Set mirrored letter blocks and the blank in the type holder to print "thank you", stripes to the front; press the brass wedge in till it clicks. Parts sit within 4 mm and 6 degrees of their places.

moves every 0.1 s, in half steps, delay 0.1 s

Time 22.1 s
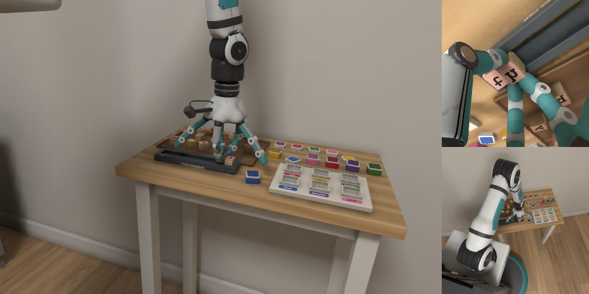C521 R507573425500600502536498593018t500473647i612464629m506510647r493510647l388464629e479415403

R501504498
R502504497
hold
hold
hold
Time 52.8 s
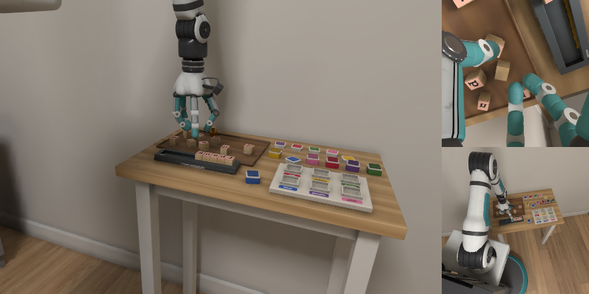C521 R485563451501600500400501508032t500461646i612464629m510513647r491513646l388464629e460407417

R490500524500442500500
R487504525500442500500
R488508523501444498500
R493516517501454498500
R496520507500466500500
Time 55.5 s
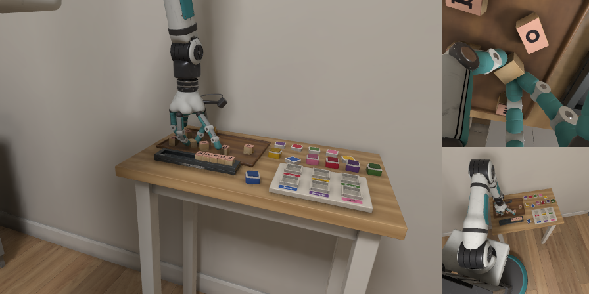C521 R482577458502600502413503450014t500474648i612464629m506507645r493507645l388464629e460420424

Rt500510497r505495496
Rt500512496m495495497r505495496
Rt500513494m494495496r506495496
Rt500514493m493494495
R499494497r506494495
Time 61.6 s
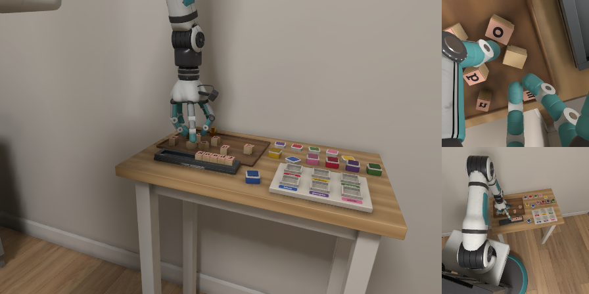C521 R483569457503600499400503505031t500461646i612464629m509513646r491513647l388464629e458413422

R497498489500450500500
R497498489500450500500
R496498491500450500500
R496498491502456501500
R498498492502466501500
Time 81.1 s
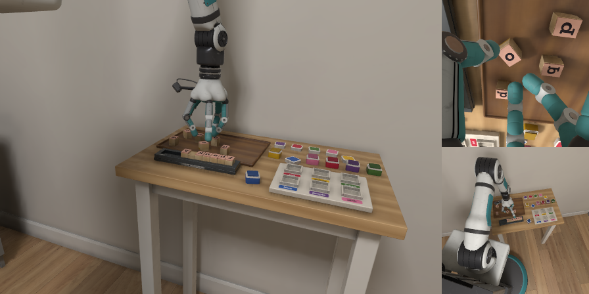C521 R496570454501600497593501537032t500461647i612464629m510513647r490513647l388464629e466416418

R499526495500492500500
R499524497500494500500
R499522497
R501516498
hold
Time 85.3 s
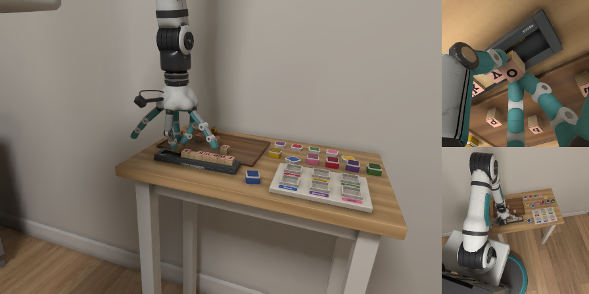C521 R478570435503600500531499595018t500473648i612464629m507510647r494510647l388464629e462408416

R505508496
R504506498
R503506499
R503506499
R501506498
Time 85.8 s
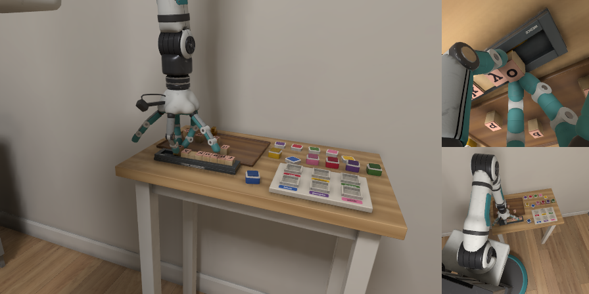C521 R479572435503600500529499596018t500473648i612464629m507510647r494510647l388464629e463411417

R502506497
R502506497
hold
hold
hold
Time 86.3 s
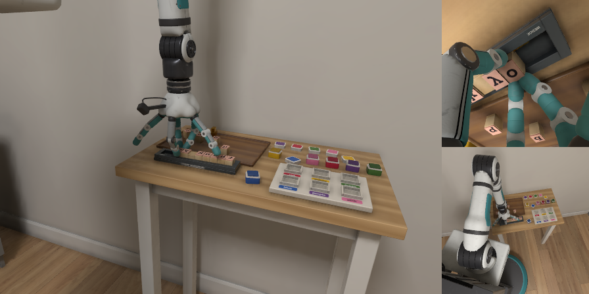C521 R479574435503600500530499596018t500473648i612464629m507510647r494510647l388464629e463412417

Rt500494499m502502500r498503500
Rt500495498m502503500
Rt500495498m502503500r498503500
Rt500493499r498503500
Rt500491501m501500500r499501500
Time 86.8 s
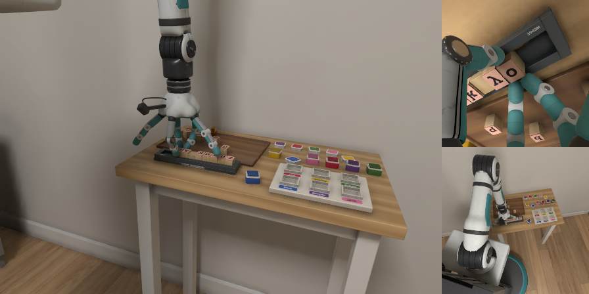C521 R479574435503600500530499596027t500466645i612464629m509513647r491513646l388464629e463412417

Rt500494501
Rt500498501
hold
Rt500501500
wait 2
R501472498500508500500
R502448501500520500500
R500450512500534500500
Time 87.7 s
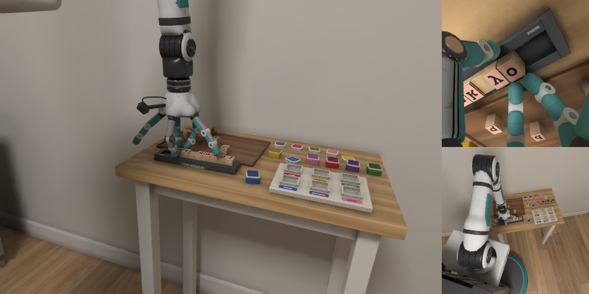C521 R479569436503600500536499593031t500461646i612464629m510513647r491513646l388464629e462407415

R498466522500544500500
R501480531500550500500
R502488532500550500500
R502494532502550501500
R501498531501550503500
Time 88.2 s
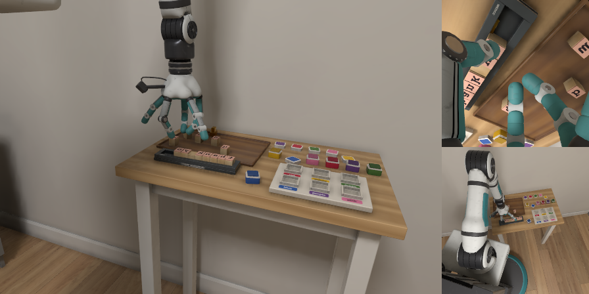C521 R479564443503600498570499572031t500461646i612464629m509513647r491513646l388464629e458405416

R501498531501550503500
R501498531502550501500
R502498529500550500500
R502498529500550500500
R502498529502552501500
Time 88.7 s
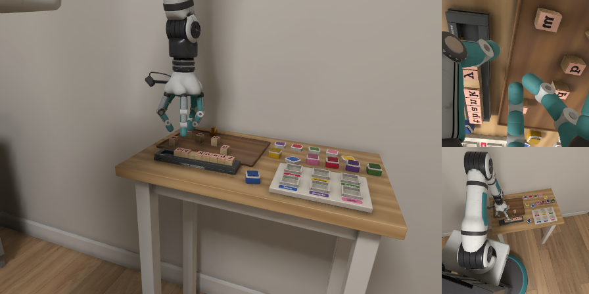C521 R480563452501600497595500532031t500461646i612464629m509513647r491513646l388464629e457407419

R500498528502552501500
R501498526502550501500
R502498529503550499500
R502498529500552500500
R501498531500552500500
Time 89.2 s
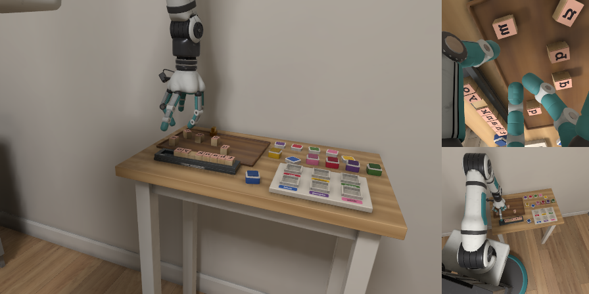C521 R480563460500600498599500483031t500461646i612464629m510513647r491513646l388464629e456410422

R501498531503552499500
R499498530503552499500
R501498531502550501500
R501500533502550501500
R501502533500552500500
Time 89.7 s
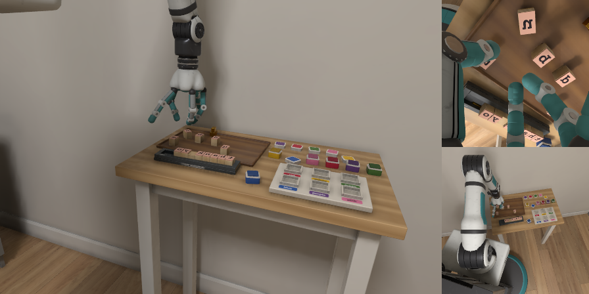C521 R480564470499600500576501435031t500461646i612464629m510513647r491513646l388464629e454414424

R501506533501550498500
R501516526503542499500
R501524514503532499500
R501516503500518500500
R499504497500506500500
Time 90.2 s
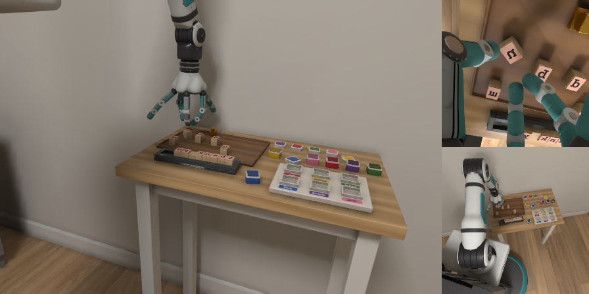C521 R480568476499600500550501414031t500461646i612464629m510513647r491513646l388464629e454420427

hold
hold
hold
R499516497
R499532497
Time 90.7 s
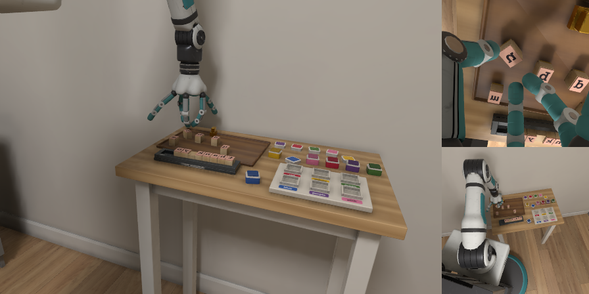C521 R480568476499600500549501413031t500461646i612464629m510513647r491513646l388464629e454421428

R500536496
R499526497503500499500
R499514497
R499502497
hold
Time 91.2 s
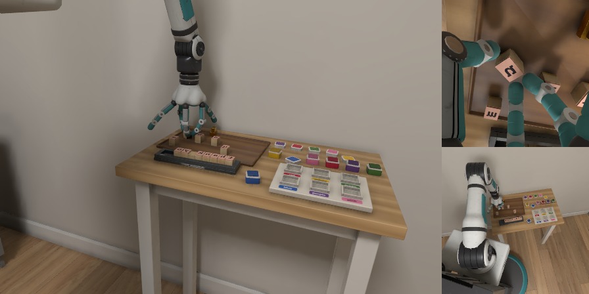C521 R480576476500600501550501413031t500461646i612464629m510513647r491513646l388464629e455425429

hold
Rt500506501m497497500r502496500
Rm497496499
Rt500507501m497495498r503496499
Rt500508499m496494497r504495497
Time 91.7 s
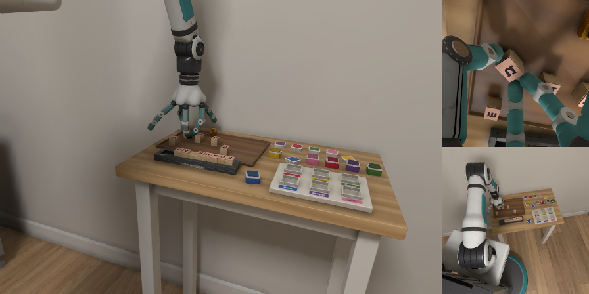C521 R480576476500600501549501413022t500467648i612464629m507509646r493510646l388464629e455425429

Rm496495497r504495497
Rt500508498m495495497r504495497
Rt500511497r504495497
Rt500512496
Rt500513495r505495496
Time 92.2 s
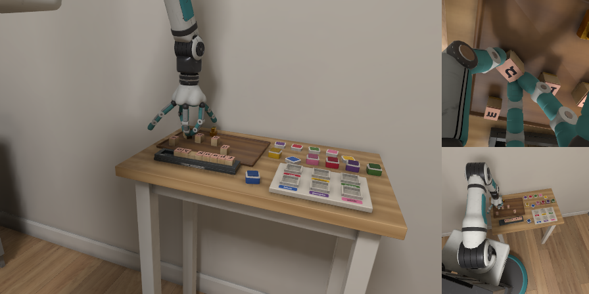C521 R480576476500600501549501413018t500471648i612464629m506509646r493509646l388464629e455425429

Rt500514494r505494496
Rm496494496
Rr504493496
R501494498
R501470498500494500500
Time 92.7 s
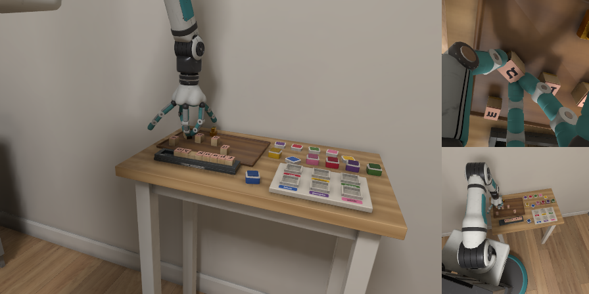C521 R480575476500600501549501413018t500473647i612464629m506510647r493510647l388464629e455425429

R500446496500484500500
R498444487500466500500
R496456479500452500500
R496470472500448500500
R494482466498448499500
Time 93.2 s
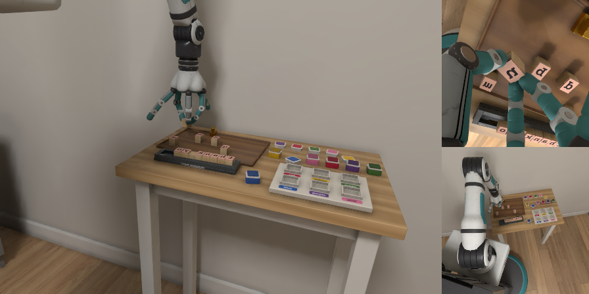C521 R479564473499600501575501434018t500473647i612464629m506510647r493510647l388464629e454414425

R494490464498448499500
R494494464499448502500
R494496464499448502500
R494498464500448500500
R493498465500448500500
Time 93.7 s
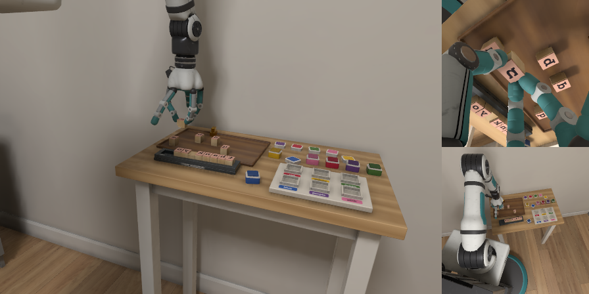C521 R478563463499600500597501477018t500473647i612464629m506510647r493510647l388464629e454410422

R494498466500448500500
R494498466500450500500
R494498466501450498500
R494498466501448498500
R494498466500448500500
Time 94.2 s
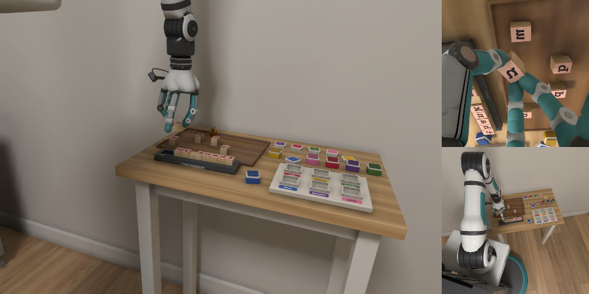C521 R476563455500600500597500526018t500473647i612464629m506510647r493510647l388464629e455406420

R494498466498448499500
R495498465500448500500
R494498464500450500500
R494498464500450500500
R494500464500448500500
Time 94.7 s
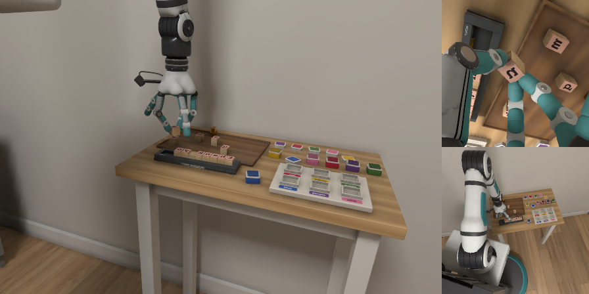C521 R475563446500600500573500568018t500473647i612464629m506510647r493510647l388464629e456404417

R495502462500450500500
R493508461500450500500
R494514464500452500500
R495528474500462500500
R498536487501474498500
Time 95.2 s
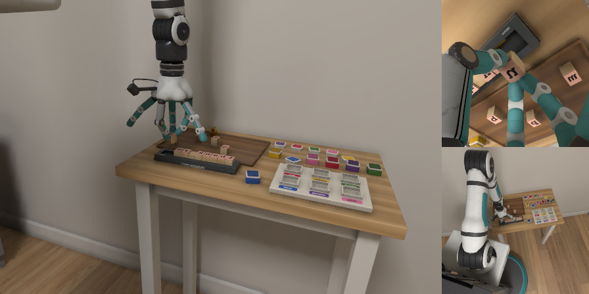C521 R473568437500600500535500594018t500473647i612464629m506510647r493510647l388464629e458405416

R499524495500486500500
hold
R499498497
hold
R501500498
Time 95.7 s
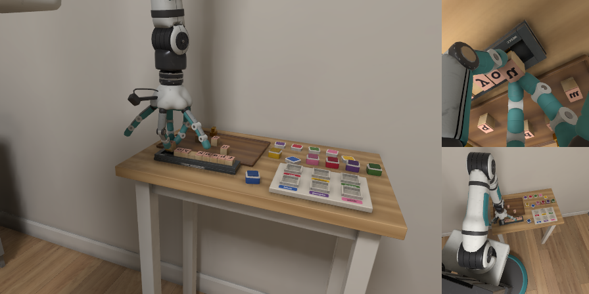C521 R473570437500600500532500595018t500473647i612464629m506510647r493510647l388464629e459408418

R502504497503500499500
R505506496504502500500
R505508496
R504508498
R501508498
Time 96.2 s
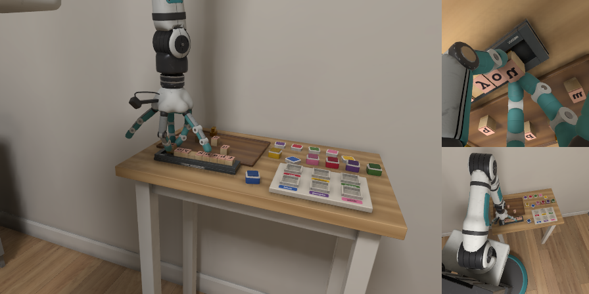C521 R474572437500600502532498595018t500473647i612464629m506510647r493510647l388464629e461410418

R501506498
R502504497
R504506498
R504506498
R502504497
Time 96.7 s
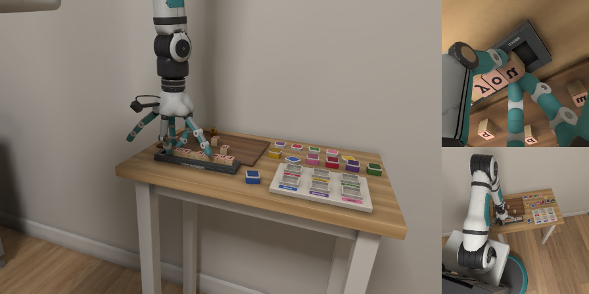C521 R474574437500600502532498595018t500473647i612464629m506510647r493510647l388464629e462412418

R502500497
hold
hold
hold
Rt500493500m502503500r498502500
Rt500495498r498503500
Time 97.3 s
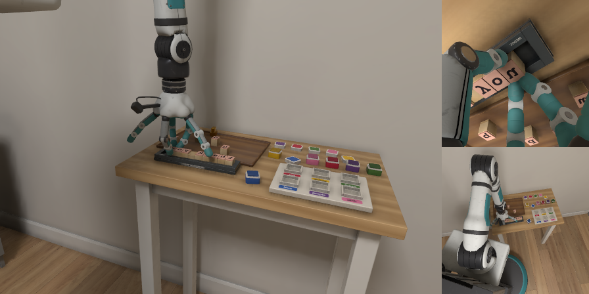C521 R475574437500600502533498595019t500472647i612464629m507510647r493510647l388464629e462412418

Rt500495498m502503500r498503500
Rt500493499m502503500r498503500
Rt500492501m501501500r499501500
Rt500495501
hold
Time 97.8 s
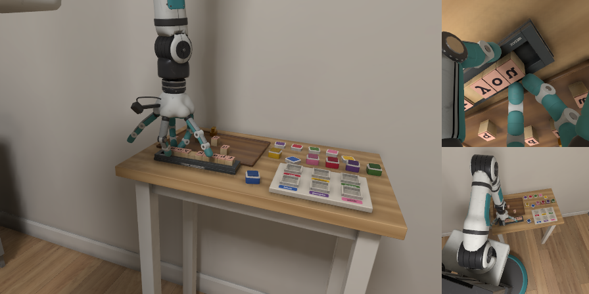C521 R475574437500600502533498595032t500461646i612464629m509514646r491514647l388464629e462412418

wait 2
R502466501
R506438510
R520444537503498499500
R534468564
R542486583500498500500
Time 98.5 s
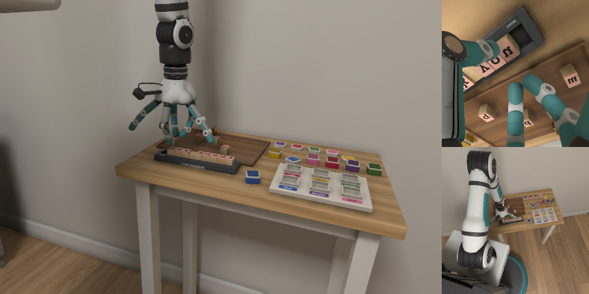C521 R479564445500600503532497595032t500461646i612464629m509513646r491513647l388464629e459405416

R544494587501498498500
R544498587
R544498587503498499500
R544498587503498499500
R545498585503498499500
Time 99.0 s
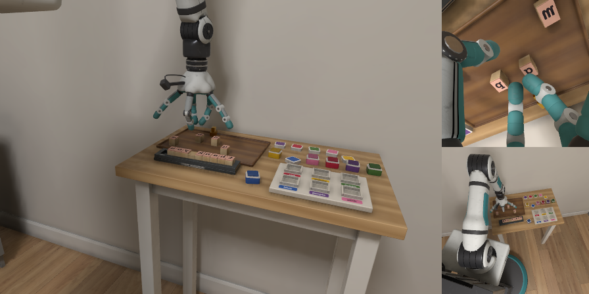C521 R491564469501600504530496595032t500461646i612464629m509513646r491513647l388464629e460415422

R543498584504498498500
R541502580
R531516562503498499500
R520528540
R509520517
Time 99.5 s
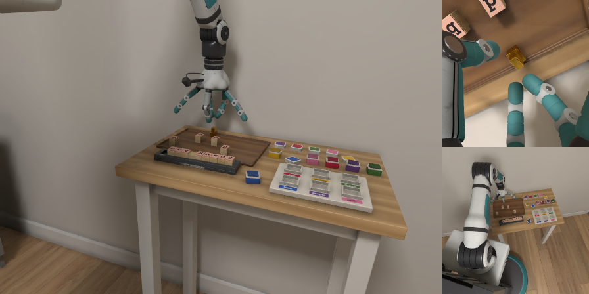C521 R500566487501600505528495596032t500461646i612464629m509513646r491513647l388464629e461429427

hold
hold
hold
hold
hold
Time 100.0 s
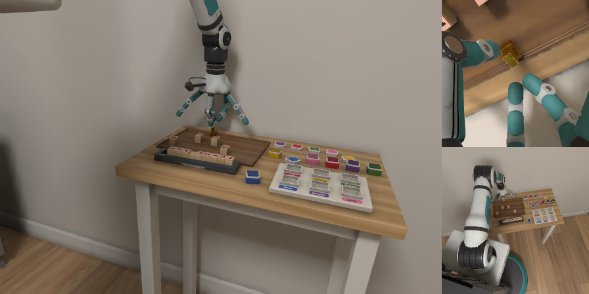C521 R500568489502600505528494596032t500461646i612464629m509513646r491513647l388464629e461430427

R502514497
R502528497498500499500
R501530498
R500522500
R499512497
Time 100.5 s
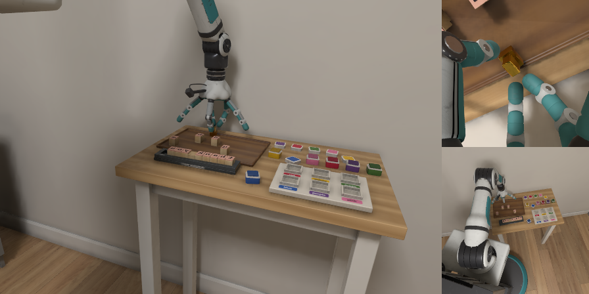C521 R501574489502600504528495596032t500461646i612464629m509513646r491513647l388464629e462436428

R500502496
hold
hold
Rt500509501m497496500r503496500
Rt500506503m496493497r504493497
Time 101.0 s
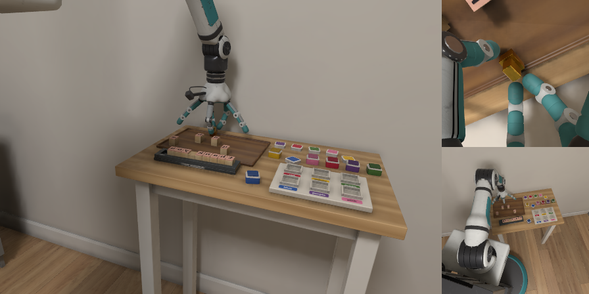C521 R501575489502600505528495596029t500463647i612464629m509513647r491513647l388464629e462436428

Rt500507502m495492496r505492496
Rt500510500m494492495r506492495
R499498497t500512498m494493496r506493496
Rm494494495r506494495
Rt500513496m493494495r507494495
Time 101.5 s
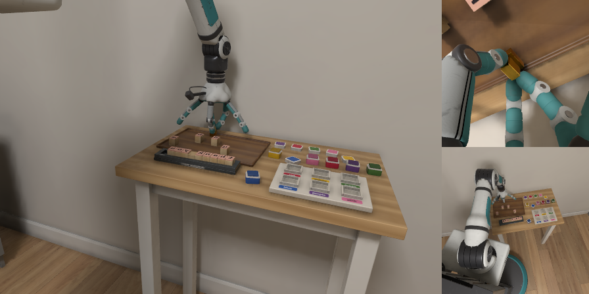C521 R501575489502600504528495596012t500473649i612464629m506505644r494505644l388464629e462436428

Rt500517493
Rt500519491m493494495r507494495
Rt500520490m492494494r508493494
Rt500520490m492493493
Rt500520489
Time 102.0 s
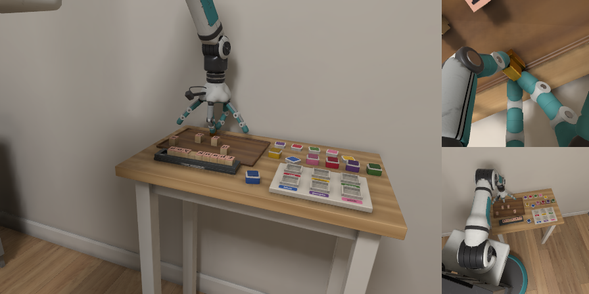C521 R501575489502600504528495596012t500477648i612464629m507507645r495507645l388464629e462437428

R499492497m491491493r506492494
R499460497
R496430491t500520489m493491494
R479426464502502501500
R458446433
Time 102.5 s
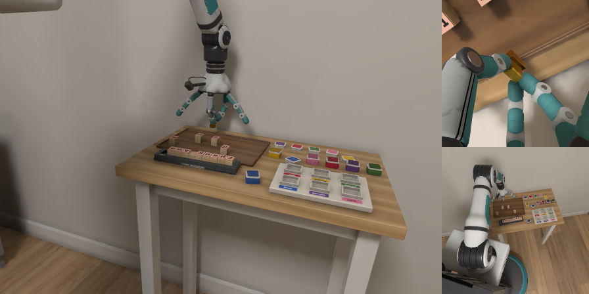C521 R499564486502600505529495596013t500479647i612464629m507509646r494509646l388464629e461425425

R448470416
R443488408500502500500
R442498405
R440498404
R440498404500500500500
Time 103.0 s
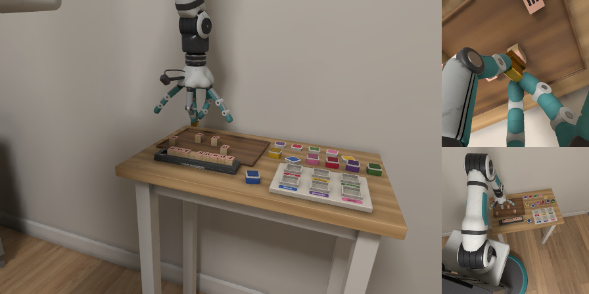C521 R484560462502600506530494595013t500479647i612464629m507509646r494509646l388464629e457407419

R442498405500502500500
R442504405500502500500
R447510413
R465520442
R483532474
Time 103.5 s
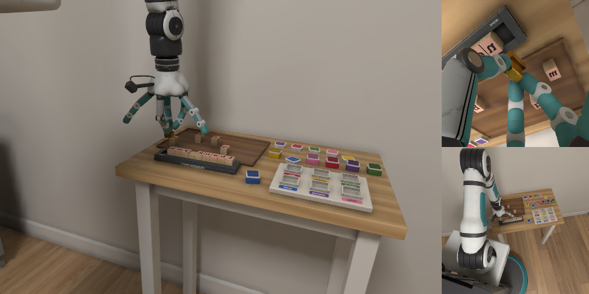C521 R470563440503600506531493595013t500479647i612464629m507509646r494509646l388464629e455401416

R493538489
R496528491
hold
hold
hold
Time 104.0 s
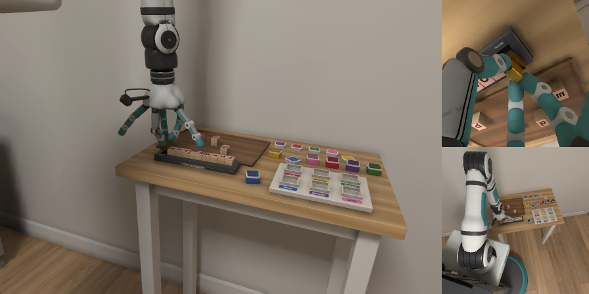C521 R469569438503600506531494595013t500479647i612464629m507509646r494509646l388464629e456406419

hold
R499500497502502501500
hold
hold
hold
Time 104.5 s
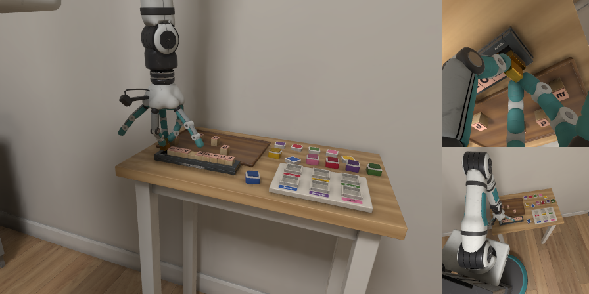C521 R469569438503600506532494595013t500479647i612464629m507509646r494509646l388464629e456406419

R503498495502504501500
R507500492502510501500
R507504492502512501500
R503506495
R500506496
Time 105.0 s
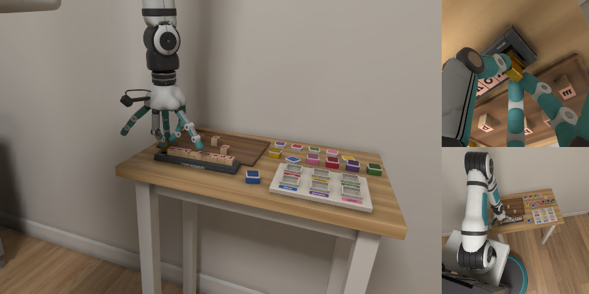C521 R470570438503600506538494592013t500479647i612464629m507509646r494509646l388464629e458407418

R499508497
R499508497
R499506497
R500506496
R500506496
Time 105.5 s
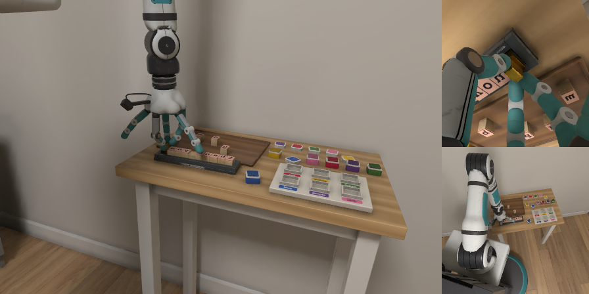C521 R470572438503600505538494592013t500479647i612464629m507509646r494509646l388464629e458409419

R499506497
R499508497500502500500
R499510497
R499510497
R499514497
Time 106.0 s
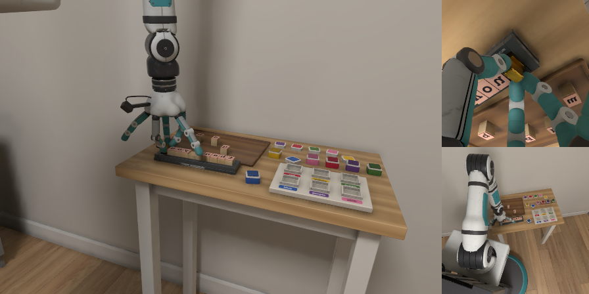C521 R470574438503600505539494592013t500479647i612464629m507509646r495510645l388464629e459411420

R499516497499500502500t500501500
R501516498r504493496
R501498498500500500500t500501500r504494496
hold
hold
